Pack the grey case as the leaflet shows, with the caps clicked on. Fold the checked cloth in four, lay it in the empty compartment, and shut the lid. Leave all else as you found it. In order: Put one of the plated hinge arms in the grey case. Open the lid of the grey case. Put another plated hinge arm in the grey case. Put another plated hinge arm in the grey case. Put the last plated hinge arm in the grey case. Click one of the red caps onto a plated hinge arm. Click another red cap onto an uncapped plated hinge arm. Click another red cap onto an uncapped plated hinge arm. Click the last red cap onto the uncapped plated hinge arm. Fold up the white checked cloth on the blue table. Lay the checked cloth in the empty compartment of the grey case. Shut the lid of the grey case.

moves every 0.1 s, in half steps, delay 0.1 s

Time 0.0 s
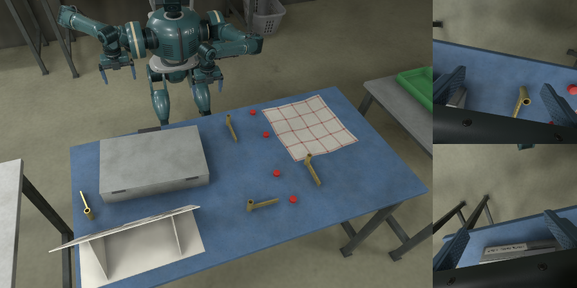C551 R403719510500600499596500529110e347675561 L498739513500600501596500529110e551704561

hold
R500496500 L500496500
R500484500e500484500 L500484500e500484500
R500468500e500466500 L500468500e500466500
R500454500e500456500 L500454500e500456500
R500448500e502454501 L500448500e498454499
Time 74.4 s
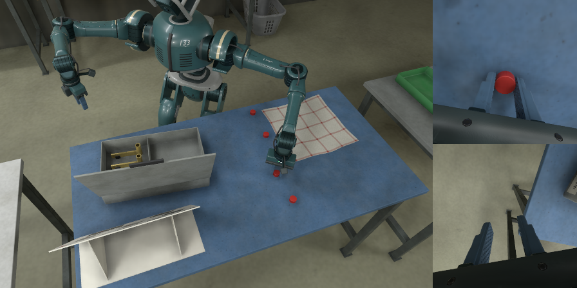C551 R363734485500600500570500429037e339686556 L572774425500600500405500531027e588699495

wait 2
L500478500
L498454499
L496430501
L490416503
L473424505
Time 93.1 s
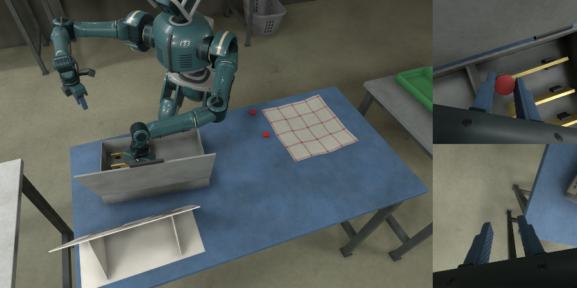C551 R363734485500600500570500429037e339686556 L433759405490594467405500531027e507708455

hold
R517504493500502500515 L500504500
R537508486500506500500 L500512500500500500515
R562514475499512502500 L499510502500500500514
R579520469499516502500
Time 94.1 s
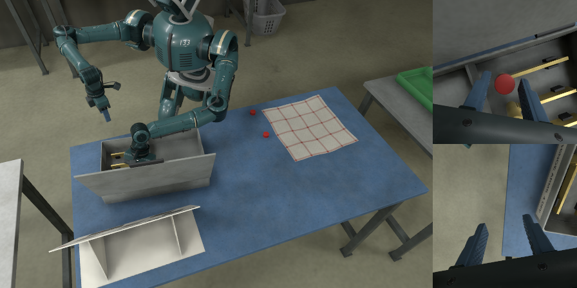C551 R393741473500600500555501417052e350685532 L433760405490594467405500531041e507708455

R589520466498516499500 L504458508
R589520466500516500500 L512438513502500501500
R587520463500514500500 L525432519504500499500
R587522463498514499500 L552446527508500496500
R585520464498516499500 L577468534513500494500
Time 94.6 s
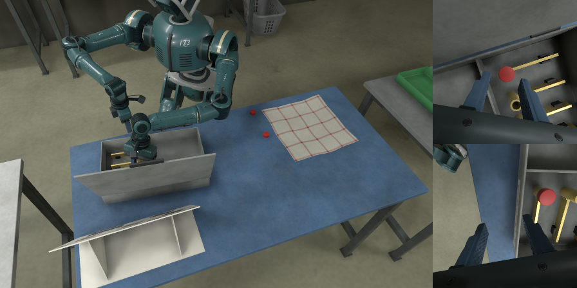C551 R418747463500600501543501410052e366687514 L437746409490595469405500531041e514702454

R568514471498512499500 L591482537517500495500
R545510482500508500500 L595484538517500495500
R522506493 L597484539517500493500
R507502498 L597484539517500493500
L595484538517500493500
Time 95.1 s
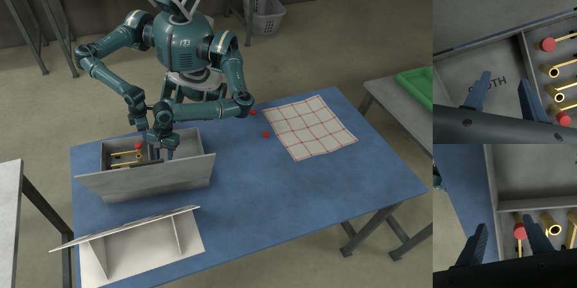C551 R431750458500600501535501406052e375689508 L463740419494598483405500531041e537701455

L594486540517500493500
L595486538517500495500
L593486537517500495500
L572488530515500495500
L550492520510500495500
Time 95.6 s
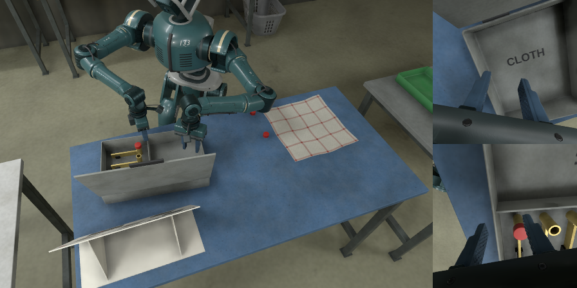C551 R431750458500600500535500406052e375688508 L488736430498600497405499531041e555699462

L526496511
hold
hold
hold
B500501502
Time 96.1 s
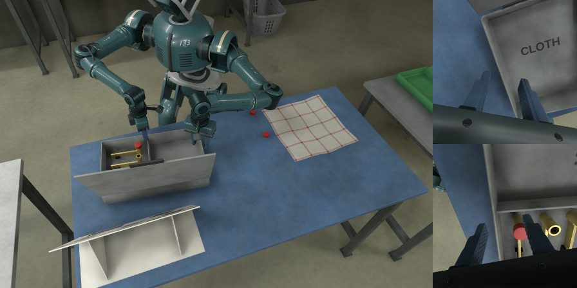C551 R431750458500600500535500406052e375688508 L492735432500600500405500531041e558699463

B499503509
B498506519
B497509530
B496512539
B495514548
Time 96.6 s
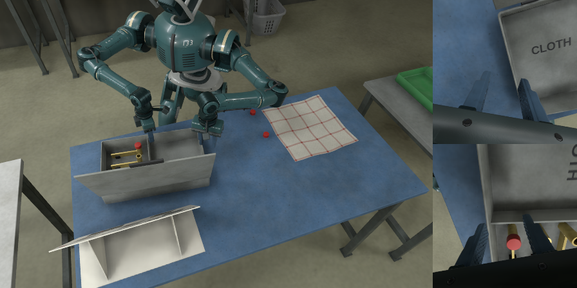C551 R442750455500600500541500409052e385688499 L505735433500600500403500525041e570699471

B494517556
B494519562
B493520568
B492521572
B491523576
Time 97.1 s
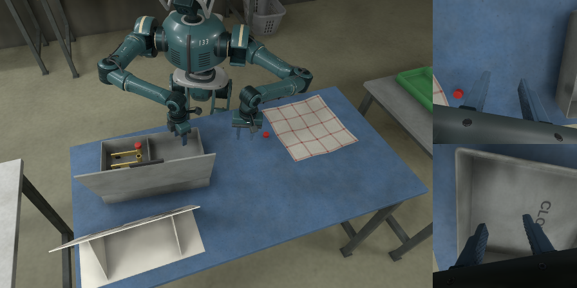C551 R479750451500600500561500421052e414688480 L545735445500600500400500501041e601699498

L502500501 B491523578
B491523577
B492523576
B492522574
B492521571
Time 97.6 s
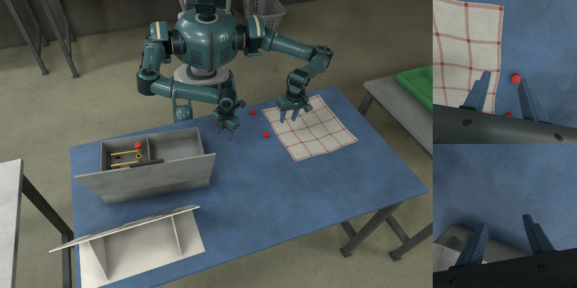C551 R526750459500600500582500443052e456688468 L591735473500600500404500471041e629699540

B493519566
B494518561
B495516553
B495514546
B496511537
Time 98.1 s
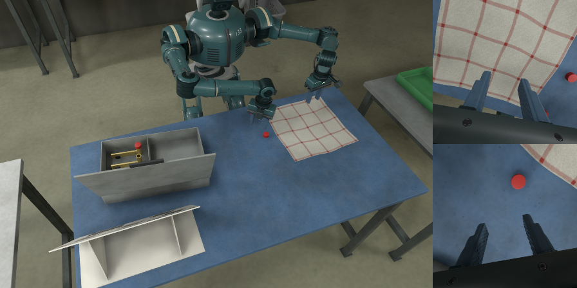C551 R560750475500600500593500464052e488688467 L620735503500600500413500450041e640699576

B497508527
B499505517
B500502507
hold
hold
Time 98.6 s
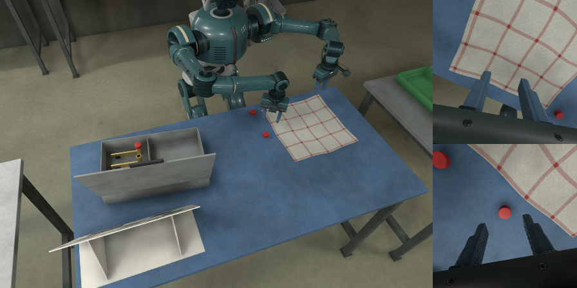C551 R570750481500600500596500471052e496688468 L628735514500600500417500444041e642699585

hold
hold
R497516497500500500496
R494532492
R492552487500502500500
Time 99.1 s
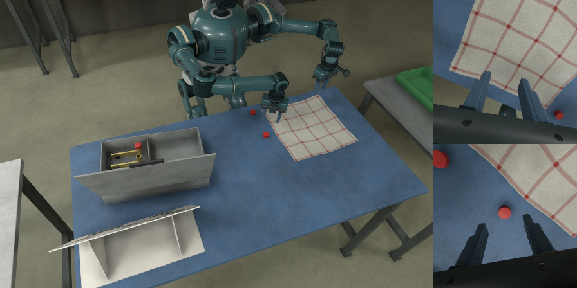C551 R569752481500600500596500471048e495690467 L627735514500600500417500444041e642699585

R491566484
R491564488
R496556494
R499550497
R500544500
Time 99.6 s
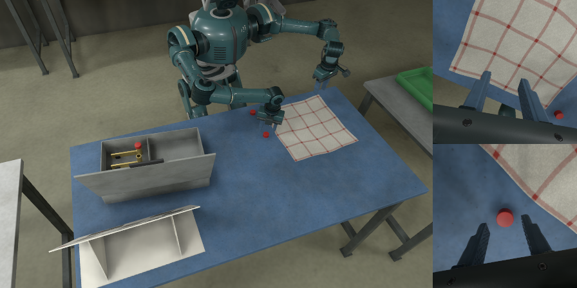C551 R567769478500600500595500470048e495699467 L627735514500600500417500444041e642699585

R500526500
hold
hold
R500500500500502500460
R500500500500502500460
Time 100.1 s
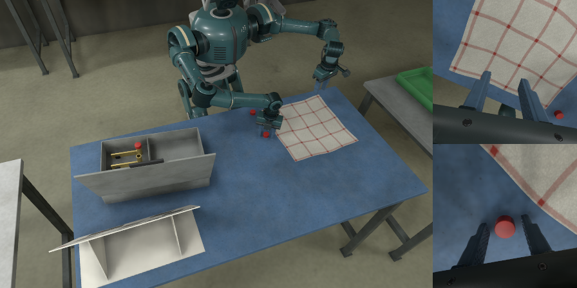C551 R567773478500600500595500469046e495701467 L627735514500600500417500444041e642699585

R500500500500500500460
R500500500500498500463
hold
hold
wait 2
R500478500
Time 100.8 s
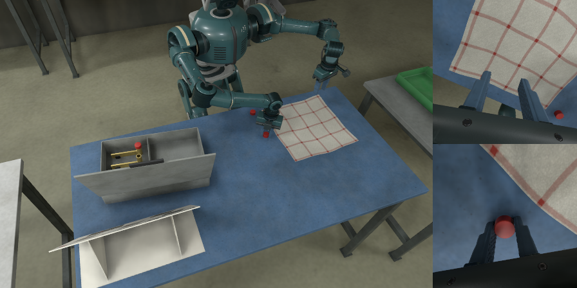C551 R567773478500600500595500470027e495701467 L627735514500600500417500444041e642699585

R500454500
R496430499
R491416497
R475420493
R458432487
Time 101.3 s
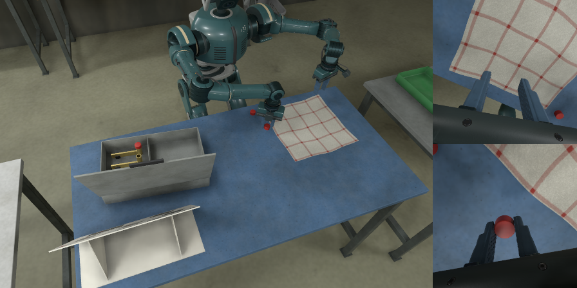C551 R564755477500600500595500470027e490691465 L627735514500600500417500444041e642699585

R439450480
R423466477
R410474472e407482488
R404480470e405486494
R402482471e398490500
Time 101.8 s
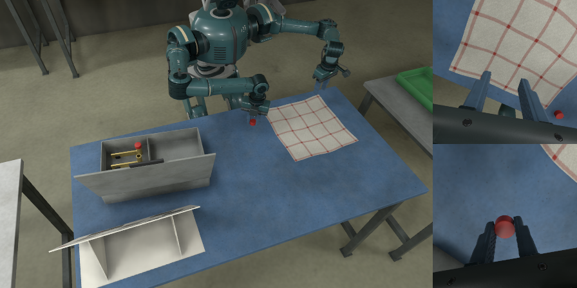C551 R543745470500600500595499470027e468686462 L627735514500600500417500444041e642699585

R400482471
R403482469
R404484470
R404488470
R403490469
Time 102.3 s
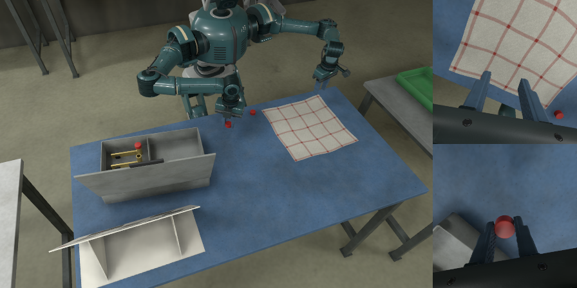C551 R515740462500600500595500470027e440686466 L627735514500600500417500444041e642699585

R403492469
R403496469
R404500470
R403502469
R403504469
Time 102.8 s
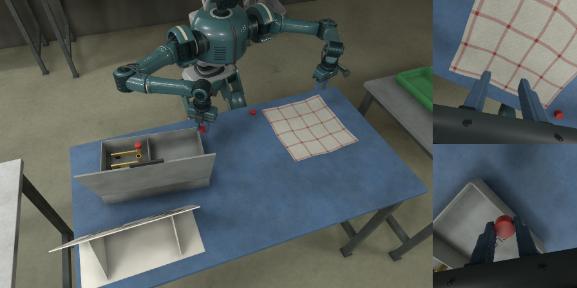C551 R488739453500600500595500470027e417691478 L627735514500600500417500444041e642699585

R404508470500502500500
R403510469
R403512469
R403516468
R403518468
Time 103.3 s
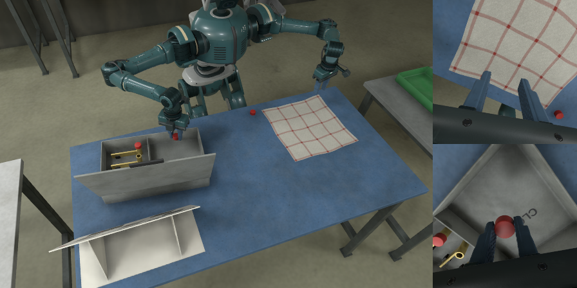C551 R461742444500600500595500469027e403696493 L627735514500600500417500444041e642699585

R403518469
R401516469
R403516469
R408516472e490508522
R426514476e495508515
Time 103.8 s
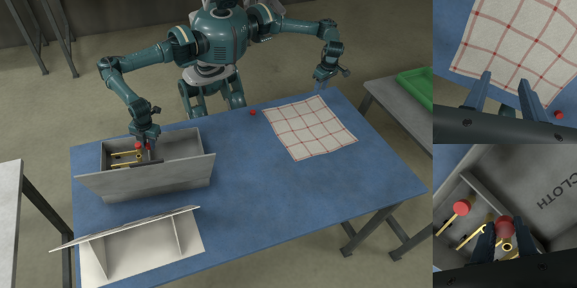C551 R434747436500600500595500469027e398698502 L627735514500600500417500444041e642699585

R448510484e497504508
R473504492e501502504
R492500497500500500500
hold
hold
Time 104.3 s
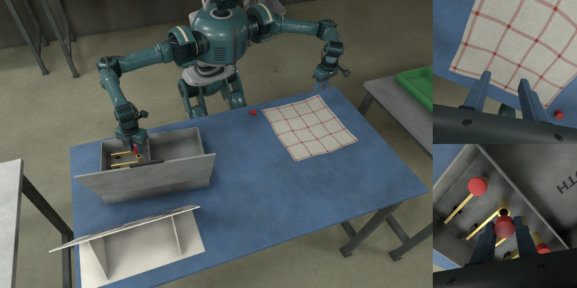C551 R427748434500600500595500469027e397698503 L627735514500600500417500444041e642699585

R499512502
R501522504
R501524504
R501522504
R499520502
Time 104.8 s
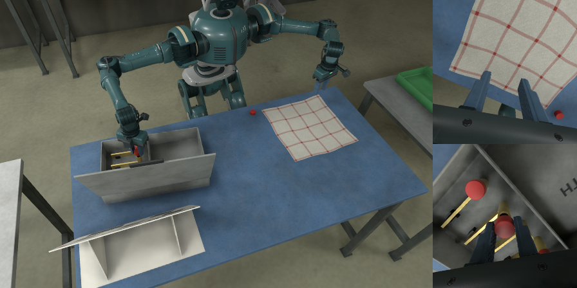C551 R427753435500600500595500469027e397699504 L627735514500600500417500444041e642699585

R500518500
R500516500
R500516500
R500516500
R500518500
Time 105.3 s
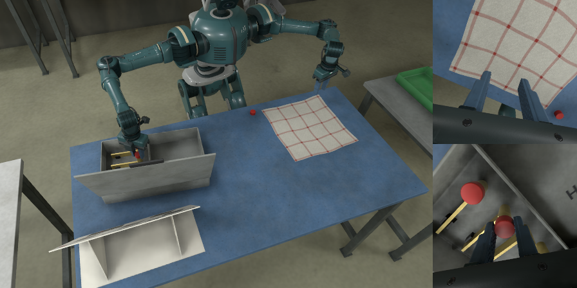C551 R427758435500600500595500469027e397699503 L627735514500600500417500444041e642699585

R500518500
R500518500
R500520500
R500526500
R500528500
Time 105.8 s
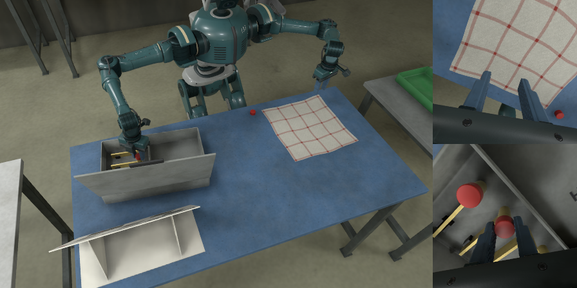C551 R427760435500600499595500469027e397698503 L628735515500600500417500444041e642699585

hold
hold
hold
R500508500
R500498500
R502488501
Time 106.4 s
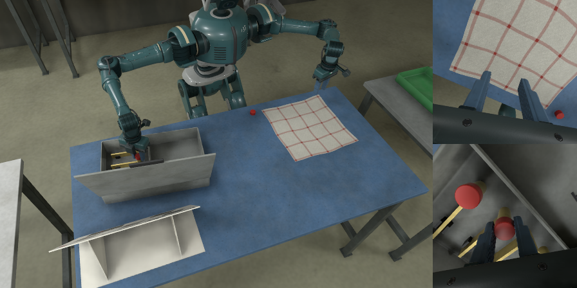C551 R427761435500600500595500469027e397699503 L627735514500600500417500444041e642700585

R502480501
R500484500
R500492500
hold
hold
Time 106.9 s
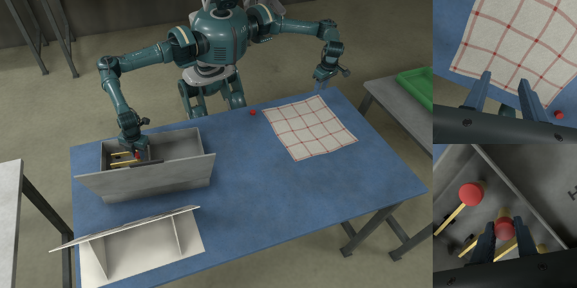C551 R427758435500600500595500469027e397698503 L627735514500600500417500444041e642699585

R502510501
R502518501500500500514
R500514500
hold
hold
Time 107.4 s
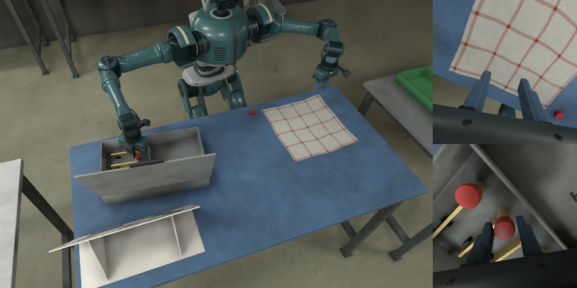C551 R427761435500600500595500469041e397698503 L627735514500600500417500444041e642699585

R500496500
R500476500
R502456501500500500511
R512440508
R527436518
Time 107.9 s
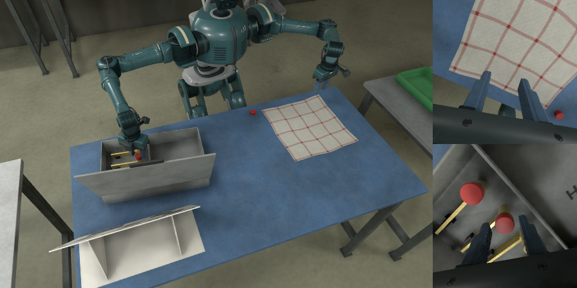C551 R427754435500600500595500469048e397698504 L627735514500600500417500444041e642699585

R551456531
R571482545
R583498553
R588504557
R592506558
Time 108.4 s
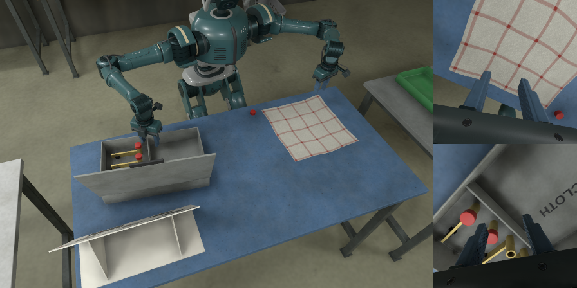C551 R445746446500600500595500469052e397698503 L627735514500600500417500444041e642699585

R590506558
R591508560
R592506558
R590506558e535490449
R590508558
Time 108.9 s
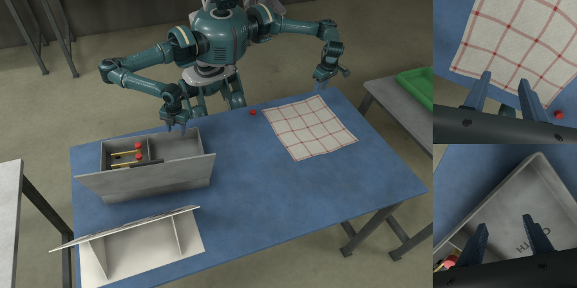C551 R470748462500600500595500469052e403696493 L627735514500600500417500444041e642699585

R590508558
R588506557
R590506558500500500500e578464430 Le502500501
R591506556
R592504558
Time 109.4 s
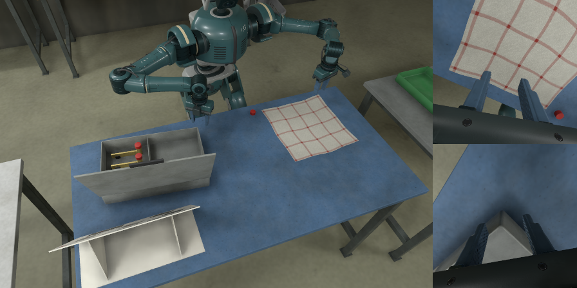C551 R495750478500600499595500469052e423691474 L627735514500600500417500444041e642699585

R590506558
R591506556e619486453
R592506556e623484463
R590506558
R590506558
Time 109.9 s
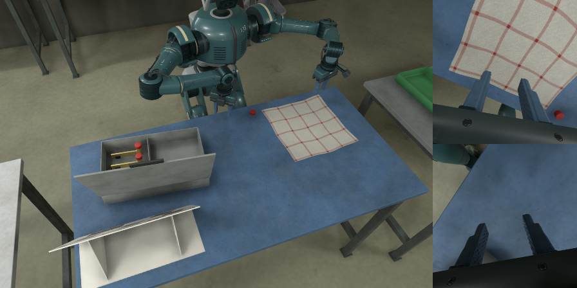C551 R521752495500600500595500469052e457688462 L627735514500600500417500444041e642699585

R591506556
R592506556500500500500
R591506556
R587506554
R571506545e585502528
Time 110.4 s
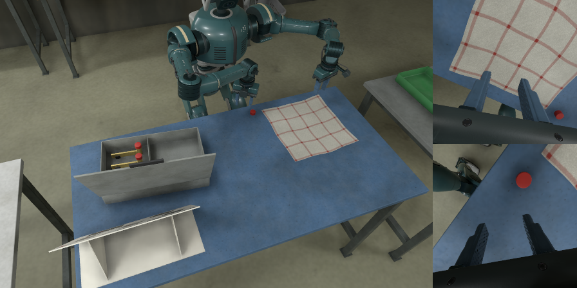C551 R546754511499600500595501469052e491689466 L627735514500600500417500444041e642699585

R551504531e556498522
R527500514
hold
R500500500
hold
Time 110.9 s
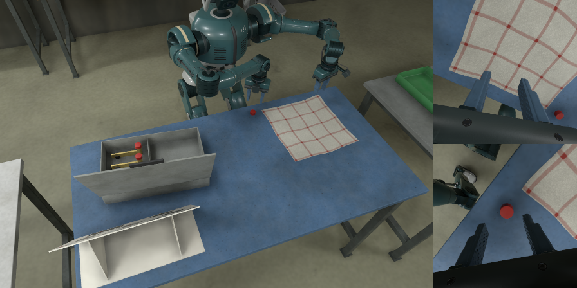C551 R555754517500600500595500469052e498689469 L627735514500600500417500444041e642699585

hold
hold
R499512497500500500496
R500526494
R501542492
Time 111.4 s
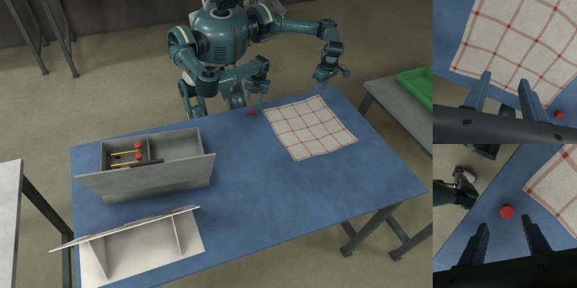C551 R555757516500600500595500469048e498690468 L627735514500600500417500444041e642699585

R501554492
R500552494
R499546496
R500542500
R500538500
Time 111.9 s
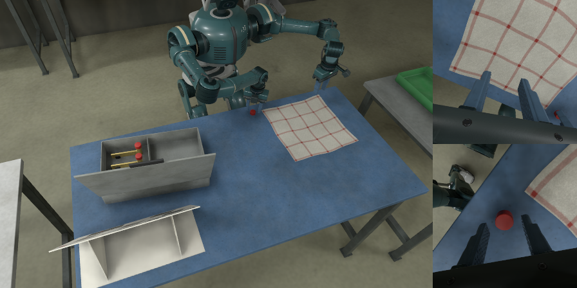C551 R555771515500600500595500469048e499698468 L627735514500600500417500444041e642699585

R500522500
R500506500
hold
R500500500500500500460
R500500500500500500460
R500500500500500500460
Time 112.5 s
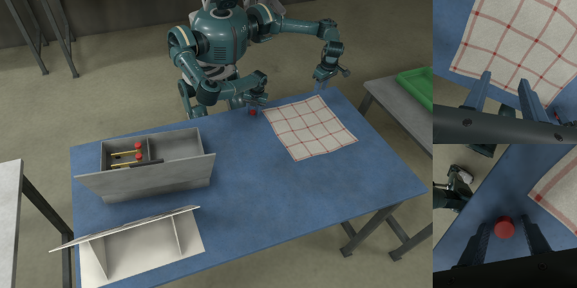C551 R555773515500600500595500469040e499700469 L627735514500600500417500444041e642699585

R500500500500500500464
hold
hold
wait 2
R500478500
R500454500
